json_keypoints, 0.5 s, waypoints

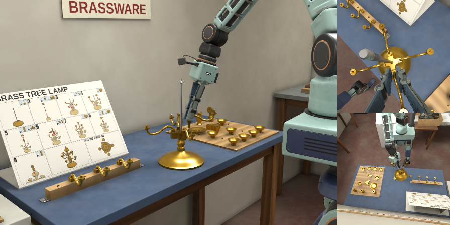R 511 -41 162, 19 25 -95, 81 -59 1, 13. Base. Camera -206 958 460, 61 -76 -23, -78 -63 -1
{"arm": {"points": [488.7, -70.4, 276.2, 497.5, -30.9, 162.0, 524.5, -50.4, 162.2]}, "base": [0.0, 0.0, 0.000]}

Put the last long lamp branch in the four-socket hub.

{"arm": {"points": [486.2, -66.5, 266.1, 501.0, -31.8, 151.7, 517.1, -43.6, 152.0]}, "base": [0.1, -0.2, 0.000]}
